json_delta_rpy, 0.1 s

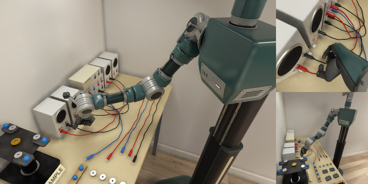R 583 -257 50, 50 12 -86, -47 -80 -38, 11, tips 16 28 105, 17 65 108, 6 43 69, -10 42 60, -22 40 54. Base. Camera 475 440 776, -22 -77 -60, -97 25 4

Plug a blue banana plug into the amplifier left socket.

{"arm": {"position": {"x": -14.7, "y": 9.5, "z": 2.5}, "rotation": {"roll": -1.5, "pitch": 0.6, "yaw": 5.5}, "grip": 0.10, "ring": {"ring_x": 0.0, "ring_y": 0.9, "ring_z": 0.7}}}
